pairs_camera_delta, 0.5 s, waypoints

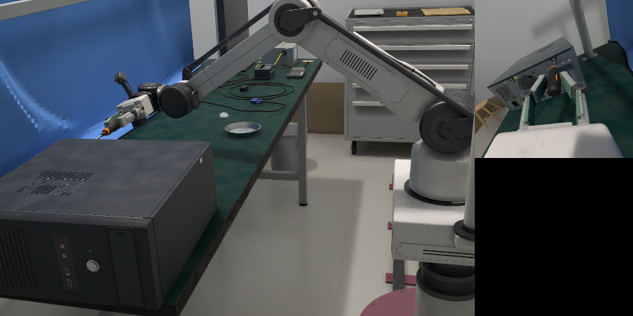R -307 -87 1403, -22 37 -90, -92 23 32, 27. Camera 563, -6 -93 -37

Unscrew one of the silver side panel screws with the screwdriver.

position x=+0 y=-1 z=-1 rotation rx=+0.1 ry=+0.2 rz=+0.1 grip=-27
